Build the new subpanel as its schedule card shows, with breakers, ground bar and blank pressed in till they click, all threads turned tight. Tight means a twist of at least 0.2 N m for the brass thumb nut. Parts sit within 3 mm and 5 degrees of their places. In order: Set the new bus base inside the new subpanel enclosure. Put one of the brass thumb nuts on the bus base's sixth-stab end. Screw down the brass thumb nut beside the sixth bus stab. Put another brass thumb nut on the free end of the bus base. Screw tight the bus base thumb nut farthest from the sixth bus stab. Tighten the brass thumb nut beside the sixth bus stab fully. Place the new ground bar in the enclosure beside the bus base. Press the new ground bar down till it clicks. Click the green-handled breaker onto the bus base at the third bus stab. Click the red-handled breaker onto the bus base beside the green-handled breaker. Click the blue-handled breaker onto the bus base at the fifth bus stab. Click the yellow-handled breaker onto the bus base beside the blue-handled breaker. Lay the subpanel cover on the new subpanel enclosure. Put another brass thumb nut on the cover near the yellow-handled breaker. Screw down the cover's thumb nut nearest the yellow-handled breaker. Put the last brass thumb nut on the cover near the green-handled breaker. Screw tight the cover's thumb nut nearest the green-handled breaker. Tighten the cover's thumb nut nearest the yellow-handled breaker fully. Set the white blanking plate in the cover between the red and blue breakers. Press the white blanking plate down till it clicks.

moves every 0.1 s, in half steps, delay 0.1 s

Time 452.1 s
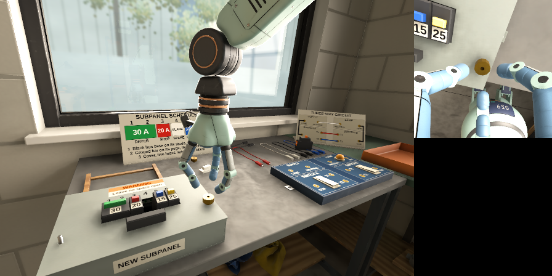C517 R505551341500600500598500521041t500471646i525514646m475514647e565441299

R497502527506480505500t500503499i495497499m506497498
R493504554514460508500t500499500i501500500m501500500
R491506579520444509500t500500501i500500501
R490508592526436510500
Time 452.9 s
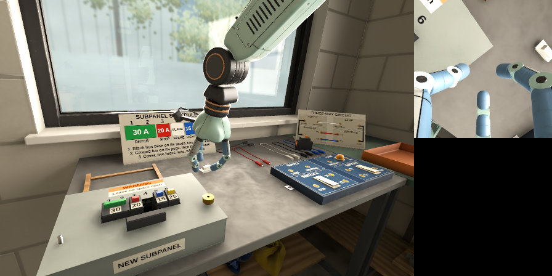C517 R501554371484597521559493580040t500472647i524514647m476514647e561443305

R488508604521428487500
R486508605516428483500
R486508605507430479500
R487508604502430477500
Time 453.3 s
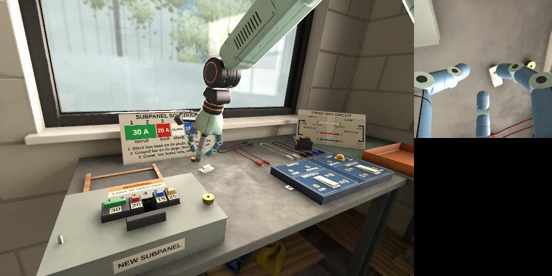C517 R498555394482596523509478597040t500472647i524514647m476514647e555449317

R487508604496430474500
R486508599490432474500
R487508593488436477500
R486508586488442482500
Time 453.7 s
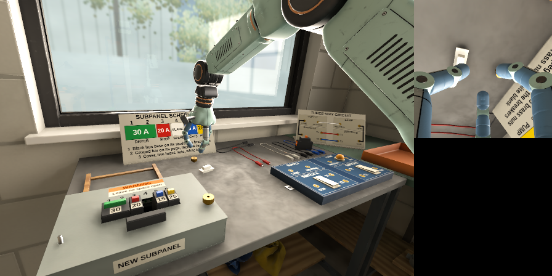C517 R496557415492599510456488589040t500472647i524514647m476514647e546465336

R491518570489452486500
R492534551491466490500
R495532531496478494500
R497514512
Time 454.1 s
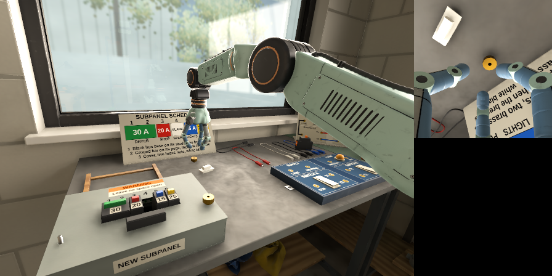C517 R495563429500600500429500571040t500472647i524514647m476514647e539491352

hold
R498500499
hold
hold
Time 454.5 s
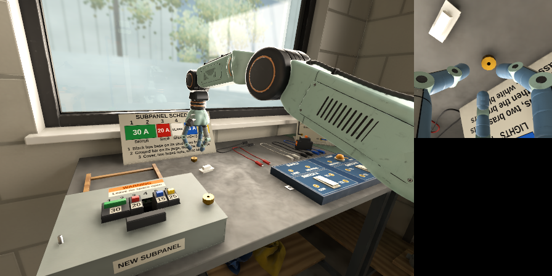C517 R494564429501600500428500569040t500472647i524514647m476514647e538495354

R492528503
R485558504
R488568503
R496554500
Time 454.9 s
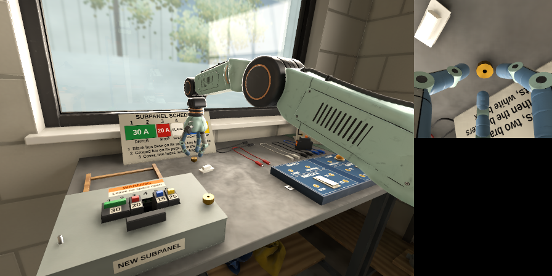C517 R492572430501600500428500569040t500472647i524514647m476514647e536499355

R500530500
R500510500
R500502500
Rt500507500i494496500m505497500
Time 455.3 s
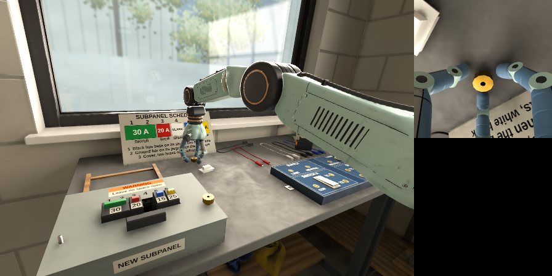C517 R492578430501600501428500569040t500472647i524514647m476514647e536501355

Rt500513500i489493500m510494500
Rt500512500i489494500m510494500
Rt500506500i494497500m505497500
Rt500503498i496498498m503498498
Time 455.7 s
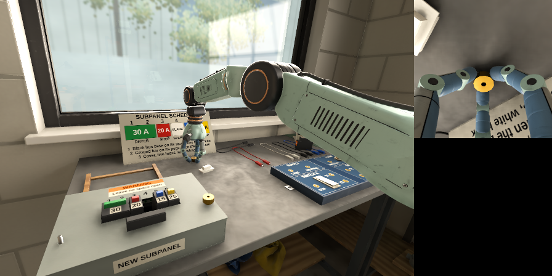C517 R492578430500600501428500569022t500482648i516509648m483510648e536501355

Rt500508496i490494494m510495495
Rt500513493i484491490m515491491
Rt500514493i482490489m517490490
R500496500i483490490m517491491
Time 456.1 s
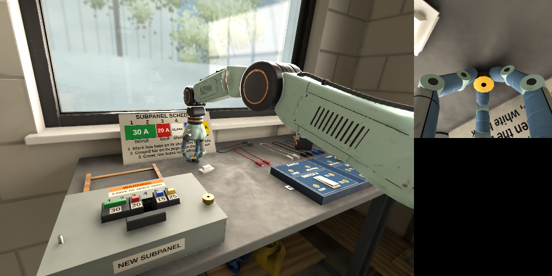C517 R492578430501600501428500569019t500483646i515509647m483509646e536501355

R500482500
R500464500
R500450500m517492491
R500446500
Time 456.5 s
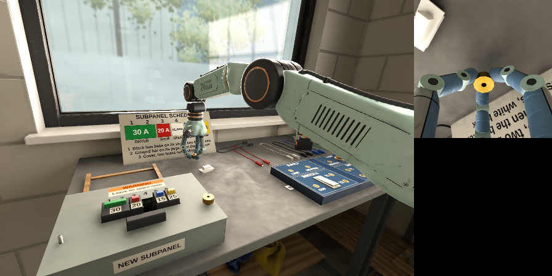C517 R492573430501600501428500569019t500484646i515509647m484509646e536500355

R500464500
R500488500
hold
R500500500
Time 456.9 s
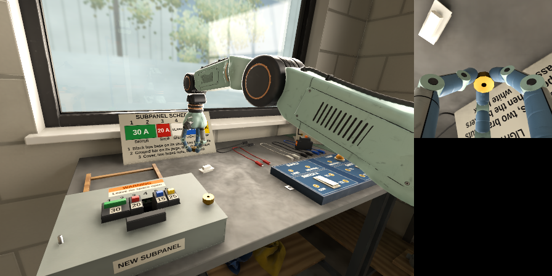C517 R492567430501600501428500569019t500484646i515509647m484509646e536498355

R500494500
R500464496500496500500
R495438487500486500500
R481440454500462500500
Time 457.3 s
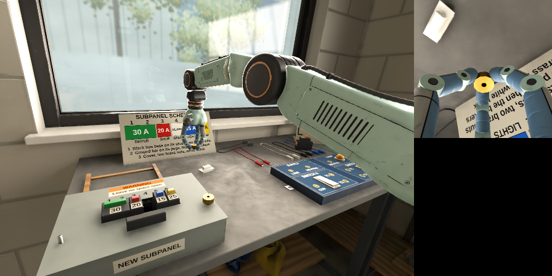C517 R492562429501600501426500567019t500484646i515509647m484509646e536497354

R468462424500436500500
R463480407500424500500
R463492407498422499500
R463496407498422499500i484489490m517493491
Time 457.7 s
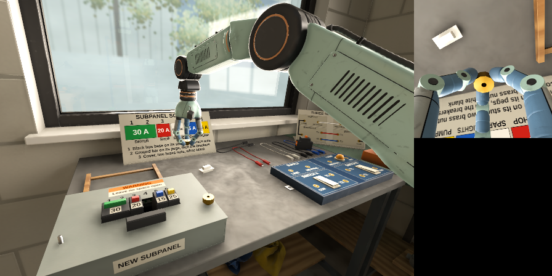C517 R485554413500600501404500526019t500484646i515509647m484509646e536481344

R463496407498422499500
R465496408500424500500
R462498409499422502500
R464498409497422501500
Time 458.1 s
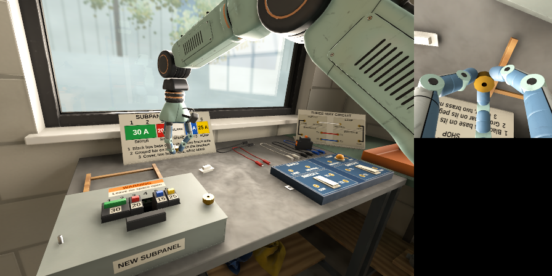C517 R477554393500600501405501468019t500484646i516508647m485510646e535469332

R464498409498424499500
R462498409498422499500
R462496409500422500500
R462498409500422500500
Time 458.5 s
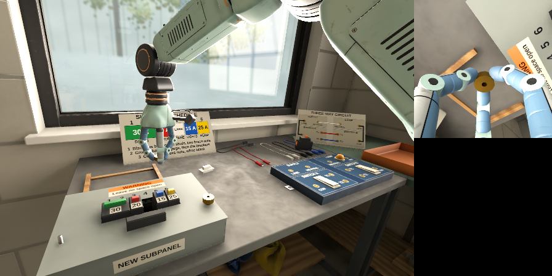C517 R469553373500600501439501421019t500484646i516508647m485510646e534463323

R463498407498422499500i482490490m515492492
R464498409498424499500
R464496409499424502500
R463496407499422502500
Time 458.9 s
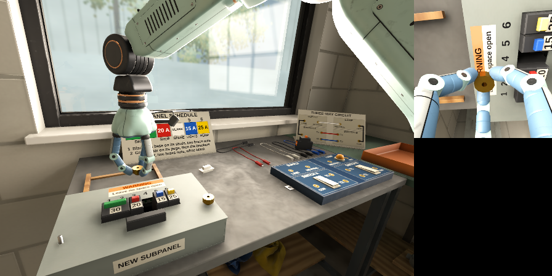C517 R460553352500600501493501400019t500484646i516509647m485510646e533459315

R465498408498422499500
R462498409498422499500
R462498409500422500500
R462498409499422502500
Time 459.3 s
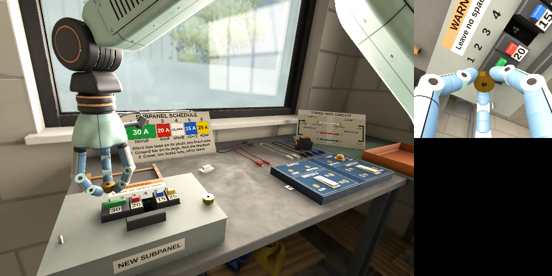C517 R452552332500600501550500414019t500484646i516509647m485510646e530458308

R465500412497426501500
R470506425498438499500
R477514444500452500500
R488510468499474502500
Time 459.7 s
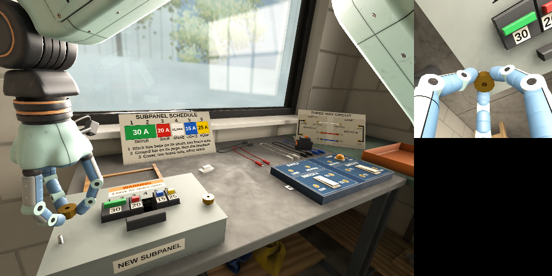C517 R445553314500600501586500450019t500484646i516509647m485510646e526459301

R498504490499492502500
hold
hold
R499514502
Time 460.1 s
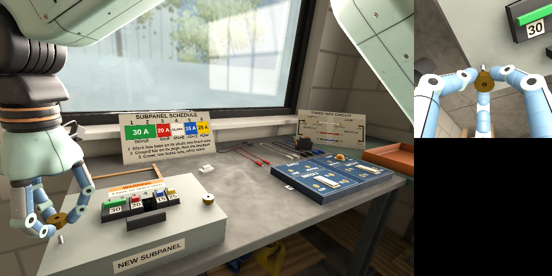C517 R444554312499600501590501457019t500484646i516509647m485510646e525459300

R497530501
R498532499
R500524500i481490489m515491492
R502514501
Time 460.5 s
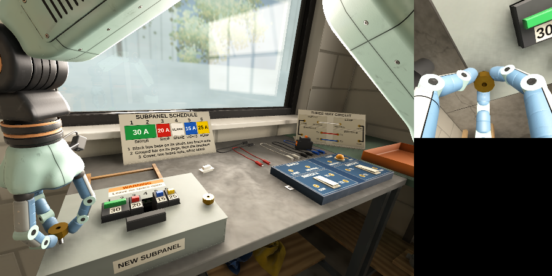C517 R444560312500600500590501456019t500484646i516509647m485510646e523461300

hold
hold
hold
R502498501498548499500
R503498499498596499500
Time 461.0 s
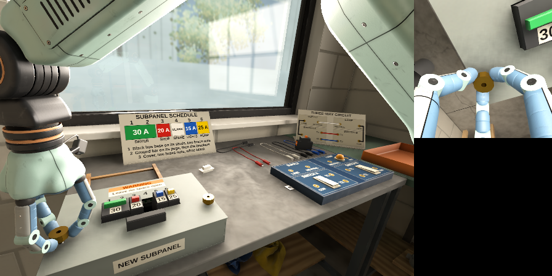C517 R444561312499600500590501456019t500484646i515509646m484509646e523461301

R503498499500614500500
R503498499501614498500
R501498498500614500500i482490490m516493492
R501498498500614500500
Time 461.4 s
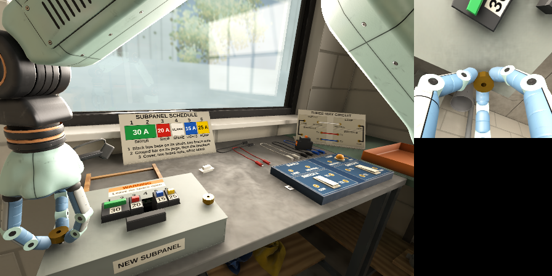C517 R444561312500600500533500406019t500484646i515509646m484509646e523461301

R501498498500616500500
R500498500498616499500
R498498499500614500500
R498498499500616500500
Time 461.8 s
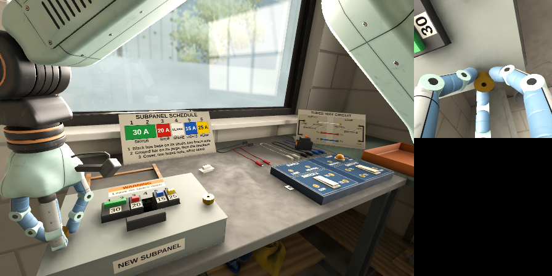C517 R444561312500600500450500413019t500484646i516509647m484509646e523461301

R498498499500616500500
R498498499500614500500
R498498499500616500500
R498498499500616500500
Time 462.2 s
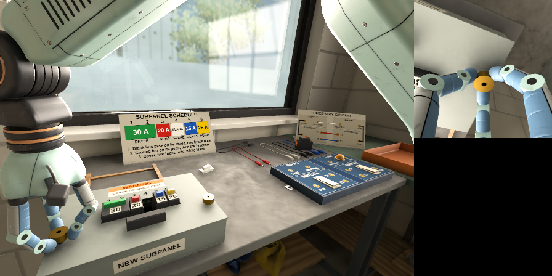C517 R444561312500600500402500481019t500483646i516508647m485509646e523461301

R497498501500614500500
R497498501500616500500
R499498502500616500500
R499498502502614501500
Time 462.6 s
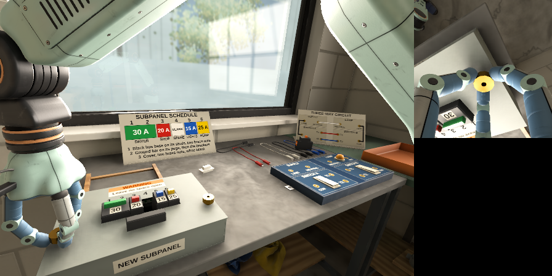C517 R444561311500600500423500563019t500483646i516508647m484509646e523461301

R499498502502616501500
R498498504500616500500
R498498504500616500500
R501498503500616500500
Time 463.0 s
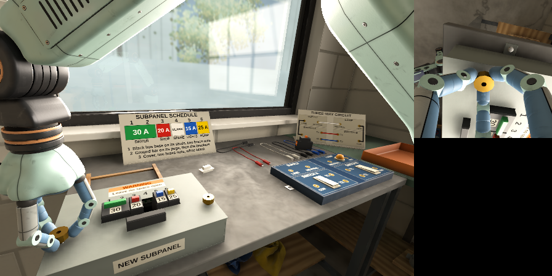C517 R444561311500600500498500600019t500483646i516508647m484509646e522461301

R501498503500616500500
R501498503500616500500
R501498503500616500500
R501498503501606498500
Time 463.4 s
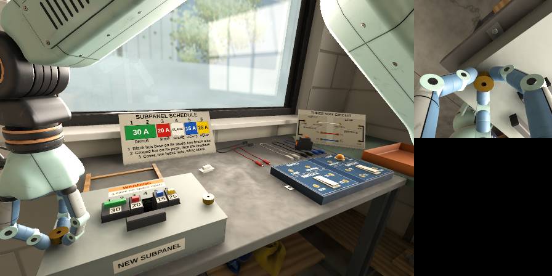C517 R444561311500600500575501566019t500483646i516508647m484509646e523461301

R501498503501568498500
hold
R504498502502504501500
hold
